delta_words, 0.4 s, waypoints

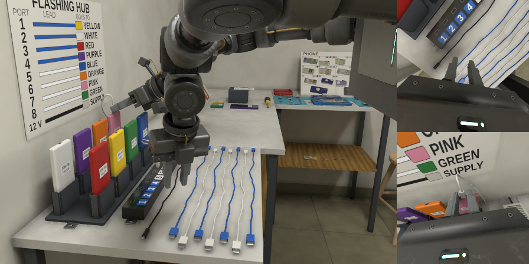R -241 216 1022, -89 44 14, 16 0 99, 19. L -49 301 684, -11 95 30, 93 0 37, 25. Base. Camera 394, 0 28 96, 100 0 0

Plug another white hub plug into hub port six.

R right 36 up 11 near 1 ccw 2 L right 1 down 3 near 5 tipnear 3 cw 2 B500500500
